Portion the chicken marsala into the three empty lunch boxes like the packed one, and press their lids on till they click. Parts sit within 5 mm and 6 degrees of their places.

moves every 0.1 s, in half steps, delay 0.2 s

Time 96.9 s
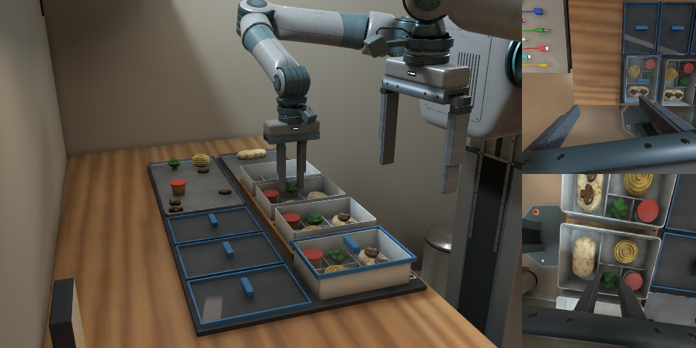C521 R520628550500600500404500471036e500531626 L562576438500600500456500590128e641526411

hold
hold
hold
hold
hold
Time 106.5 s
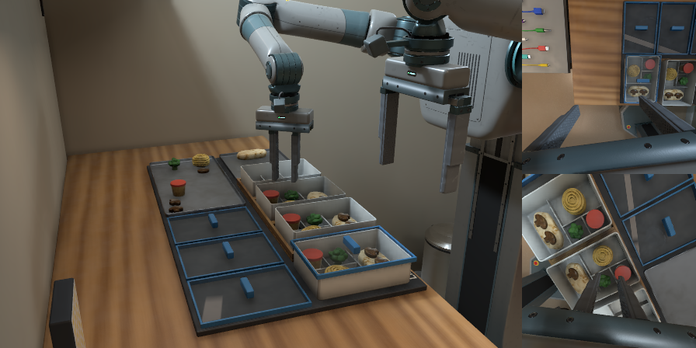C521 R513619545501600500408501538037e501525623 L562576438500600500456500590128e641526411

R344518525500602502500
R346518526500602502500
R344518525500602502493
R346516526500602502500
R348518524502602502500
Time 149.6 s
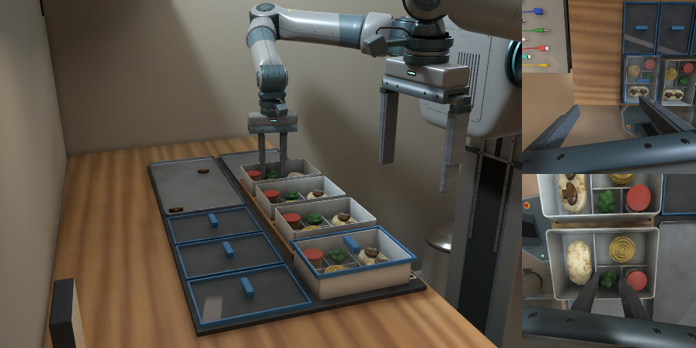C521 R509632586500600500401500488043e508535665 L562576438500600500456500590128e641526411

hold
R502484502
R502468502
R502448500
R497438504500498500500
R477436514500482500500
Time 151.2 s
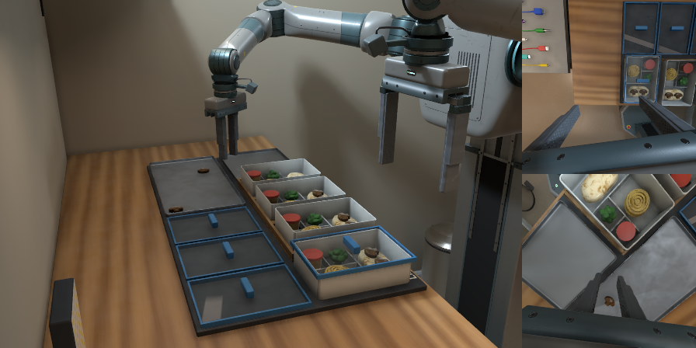C521 R476623603501600499446500416035e513533676 L562576438500600500456500590128e641526411

R424534540502420502500
R452528525500446502500
R475516513500468502500
hold
hold
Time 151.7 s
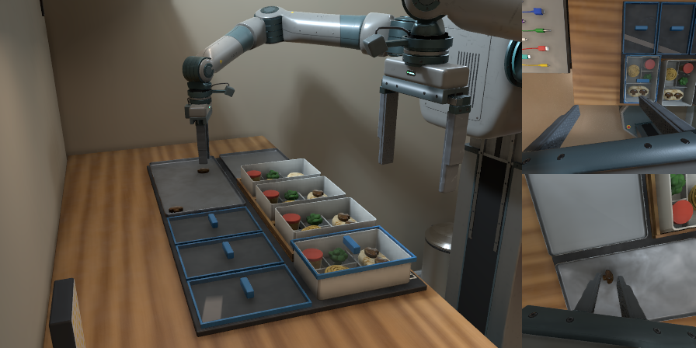C521 R459630612501600500498500400035e512538674 L562576438500600500456500590128e641526411

hold
hold
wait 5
R502514498
R502530498
R502540498500498502500
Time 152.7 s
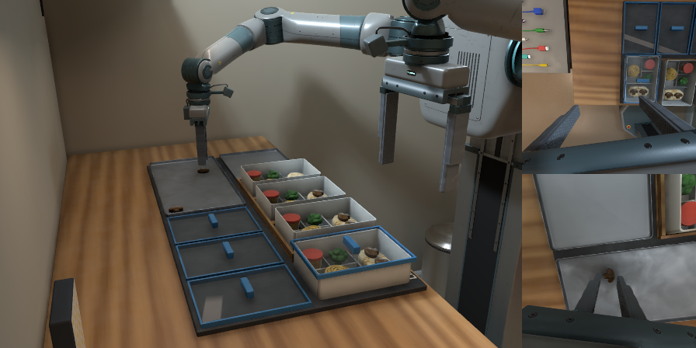C521 R458630612500600500502500400035e512538674 L562576438500600500456500590128e641526411

R502538500
R502526500
R502512500500500500500
hold
R502500500500500500492
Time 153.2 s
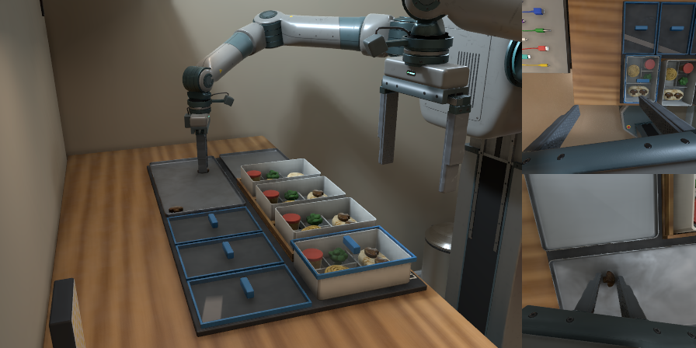C521 R458637612500600500503500400035e511541673 L562576438500600500456500590128e641526411

hold
R502498500
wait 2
R502484500e497486493
R506468499500502500500e499480496
R520446490500514500500e504470503
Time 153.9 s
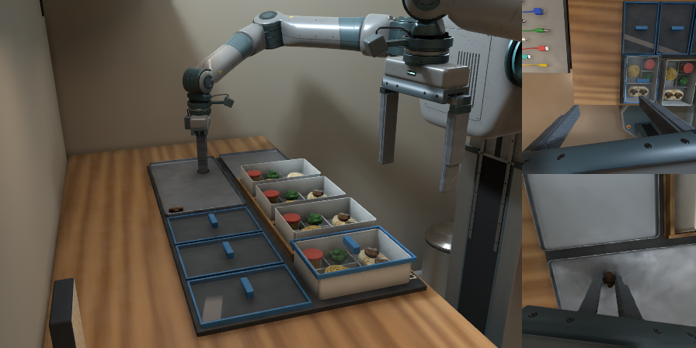C521 R458637612500600500503500400027e511541673 L562576438500600500456500590128e641526411

R545436481500528500500e508474512
R577434463500548500500e509472514
R604444450500564500500e508470510
R625458440500576500500
R634468436500580498500
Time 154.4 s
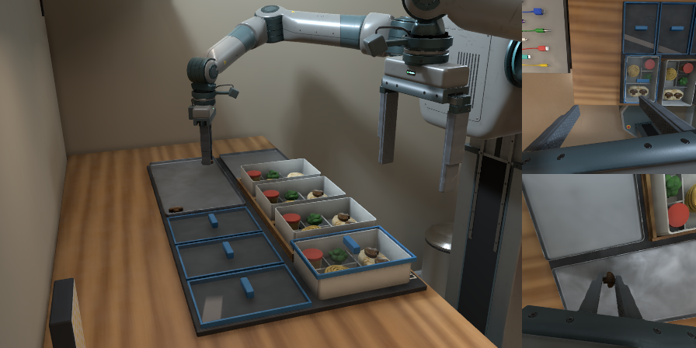C521 R463629609500600500491500400027e513537675 L562576438500600500456500590128e641526411

R638476434500582498500
R640478433498582498500
R642482433498582500500
R642482433498582500500e480482457
R640482433498582498500e475478442
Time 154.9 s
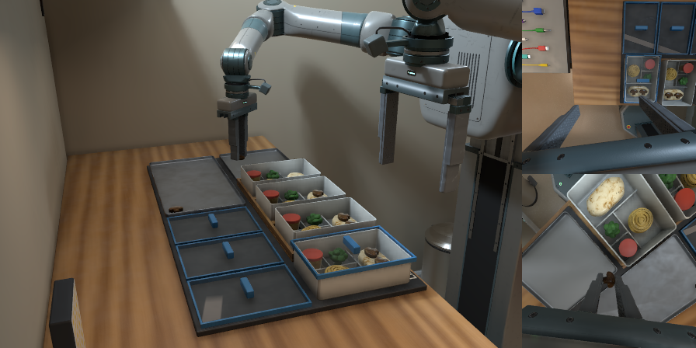C521 R488622596499600500442500419027e513532675 L562576438500600500456500590128e641526411

R640484433498582498500
R631488437498582498500
R620496443498580498500
R597508455498570498500
R574516468498556498500
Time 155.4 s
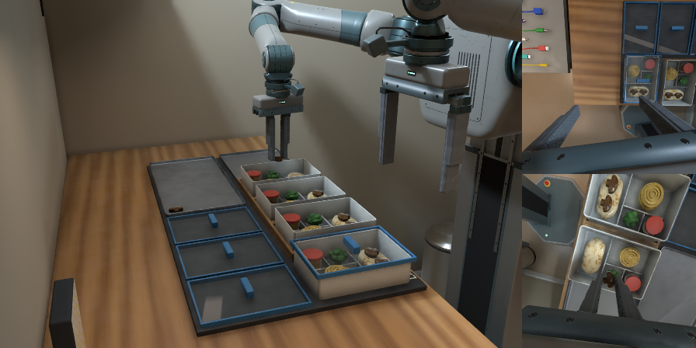C521 R515619583499600500408499462027e508528665 L562576438500600500456500590128e641526411

R545516481
R524510493500518500500
R511504498
hold
hold
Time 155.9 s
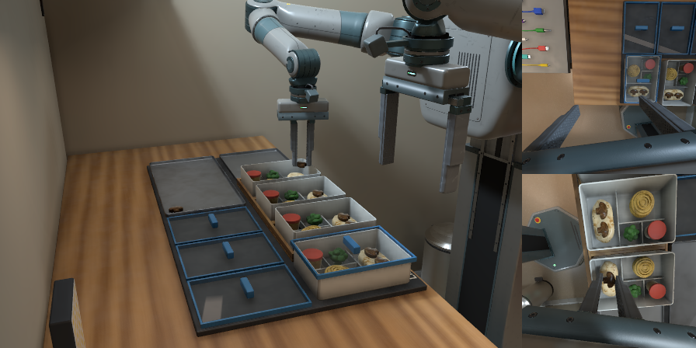C521 R529621577500600500400500496027e505529654 L562576438500600500456500590128e641526411

hold
R502524500e496510491
R502546500500498500500
R502556500
R502550502
R502534502498498500500
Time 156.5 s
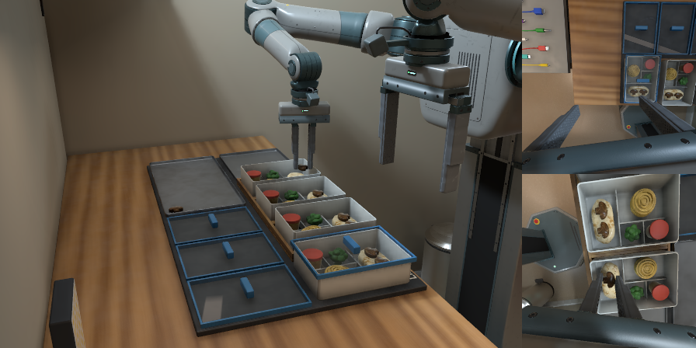C521 R529624576499600500400499497027e504531653 L562576438500600500456500590128e641526411

R502520502498498500504
hold
R502502500500500500500
R502500500
hold
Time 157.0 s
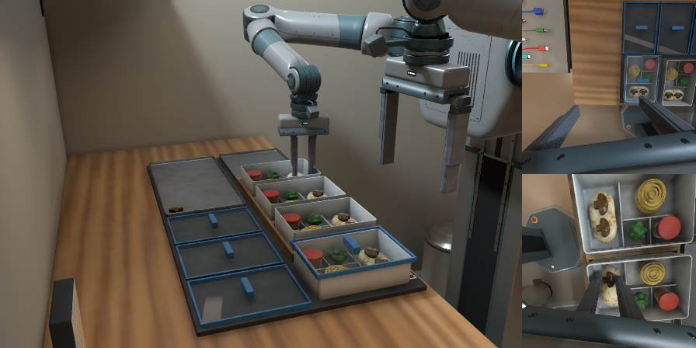C521 R529631576500600500400500495031e503536652 L562576438500600500456500590128e641526411

hold
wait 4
R499500504
hold
hold
R502498502
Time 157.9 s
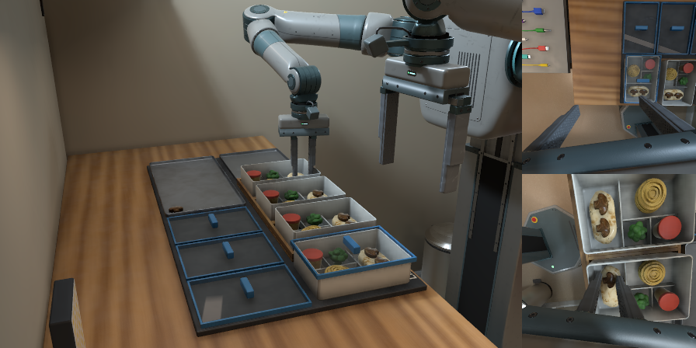C521 R529632576500600500400500496031e503536652 L562576438500600500456500590128e641526411

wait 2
R502484500
R502468500
R502450502
R498440502e507460506
R475438491500504500500e507456506
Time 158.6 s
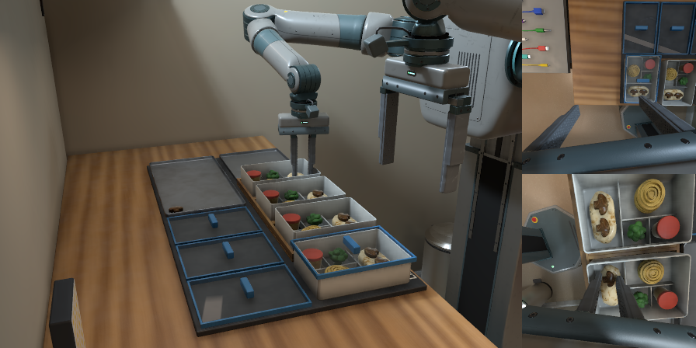C521 R529630576500600500400500496031e503535652 L562576438500600500456500590128e641526411

R445444479500506500511e505462497
R408462463500512500500e499480484
R377482450500516500500e493492472
R358500444500518500500e488506459
R351510441500518500500e485512446
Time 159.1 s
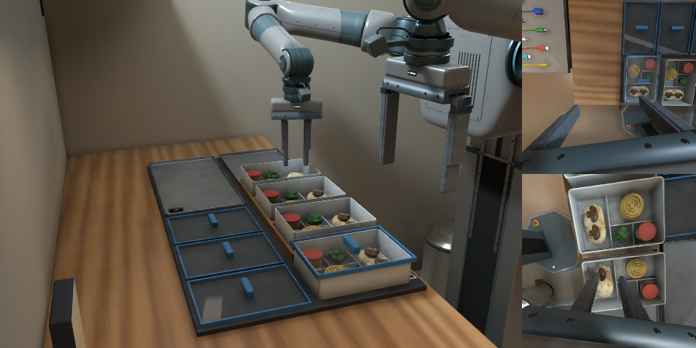C521 R522619574500600500400500499042e504528653 L562576438500600500456500590128e641526411

R349516440500518502500e483518435
R349518440500518502500e482526429
R349520440500520502500e483530423
R349520440500520502494e484530409
R349522440499520504500
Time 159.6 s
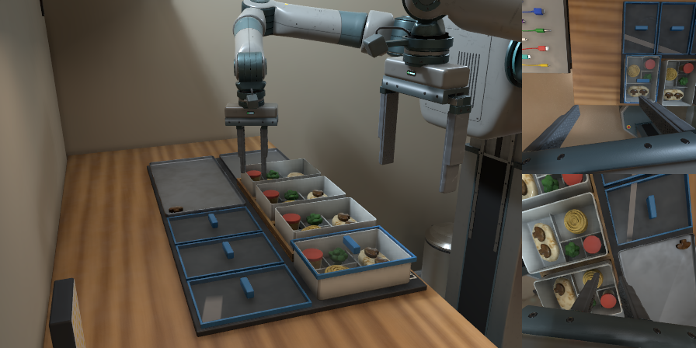C521 R494621562501600501401501511042e502529643 L562576438500600500456500590128e641526411

R351522441499518504500
R358522444499518504500
R374524450497518504500
R398528461499516504500
R424530470499514504500
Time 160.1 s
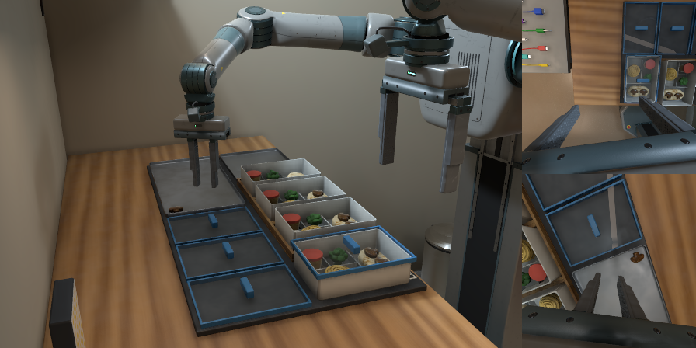C521 R464625550501600501403501524036e499536624 L562576438500600500456500590128e641526411

R455522483
hold
R492504498
hold
hold
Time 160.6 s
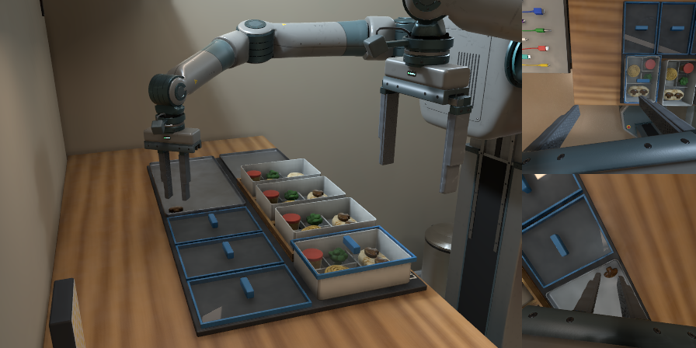C521 R449630544501600500405500532036e500543610 L562576438500600500456500590128e641526411

hold
R505500505500522500500
R509502506500546500500
R514504511500574500500
R518506512500592500500
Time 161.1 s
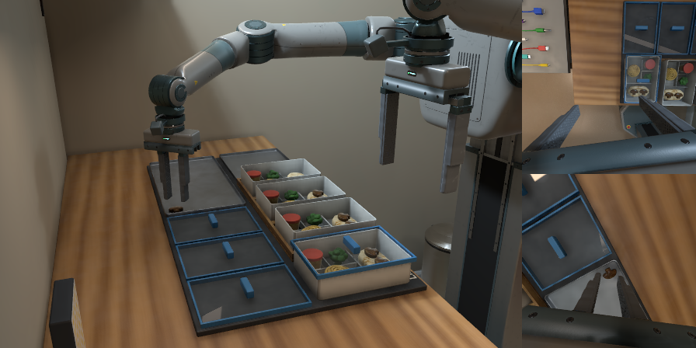C521 R449630544500600500407500537036e500543610 L562576438500600500456500590128e641526411

R520510514500602500500e500494510 Le494502501
R520512512498602500500e498494508
R518512512498592500500
R516510509500578500500
R513508509500552500500
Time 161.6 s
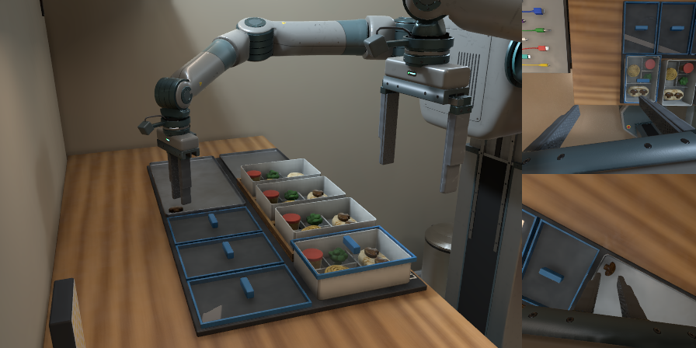C521 R452632546500600500446500584036e499542613 L562576438500600500456500590128e641526411

hold
hold
hold
R502498502
hold
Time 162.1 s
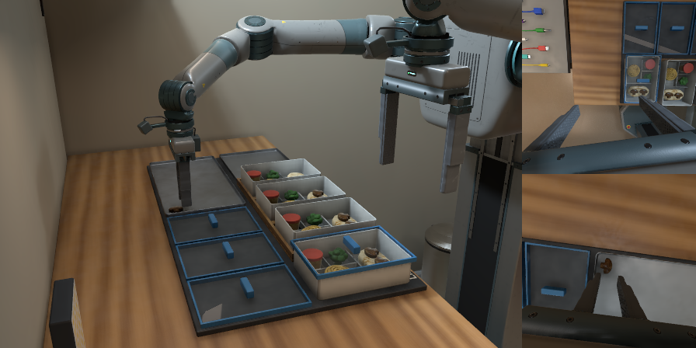C521 R454634547500600500472500596036e499541615 L562576438500600500456500590128e641526411

R502500502
R504506503
R504514503
R504518503
R500518502
R496512501
R492506500
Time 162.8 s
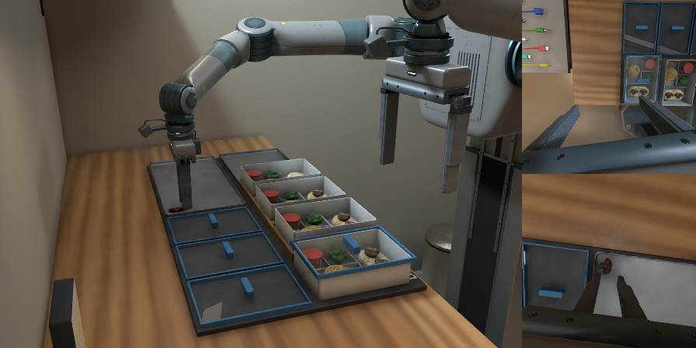C521 R454636547500600500472500596036e499542615 L562576438500600500456500590128e641526411

R491500504
R492498511
R492498517
R494498521
R496498520
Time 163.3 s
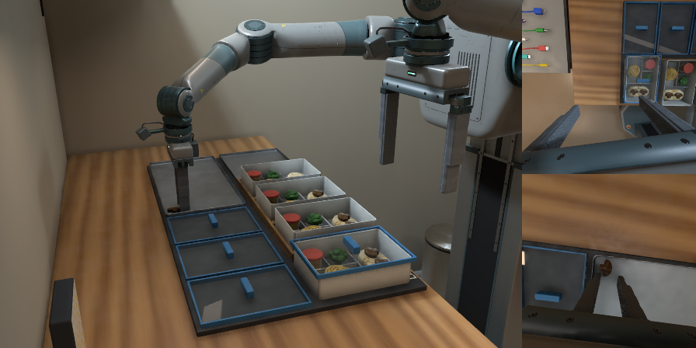C521 R452637547500600500472500596036e499543614 L562576438500600500456500590128e641526411

R499496516
R500490510
R502482502
R499474494
R493472486
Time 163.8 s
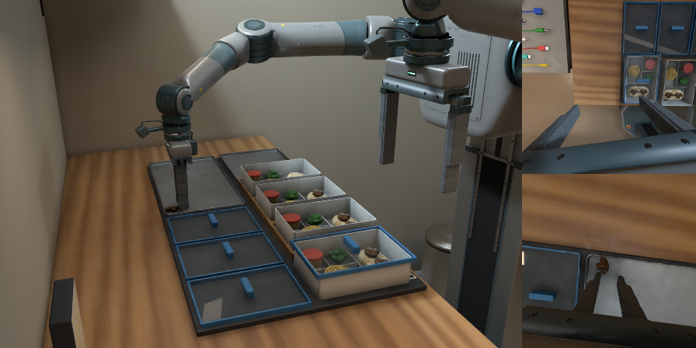C521 R451637550500600500472500596036e499543616 L562576438500600500456500590128e641526411

R484478480
R476486477
R479492481
hold
hold
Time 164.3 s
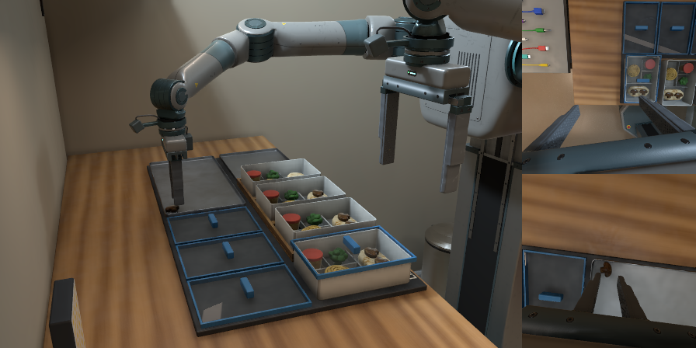C521 R448633547500600500472500596036e499542613 L562576438500600500456500590128e641526411

hold
hold
hold
R498508498500482500500
R495518495500464500500
R495526495500464500500
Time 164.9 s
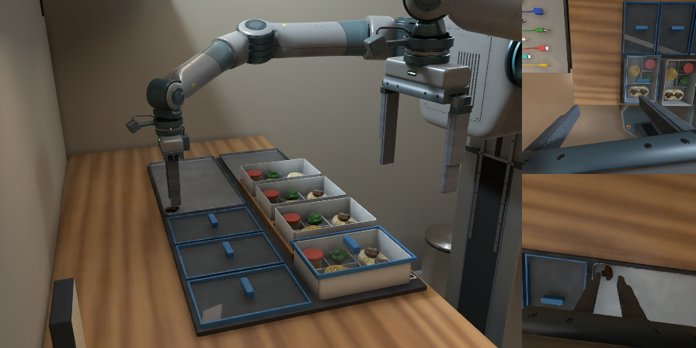C521 R447633546500600500472500596036e500543610 L562576438500600500456500590128e641526411

R496526499500476500490
R500518502
hold
hold
hold
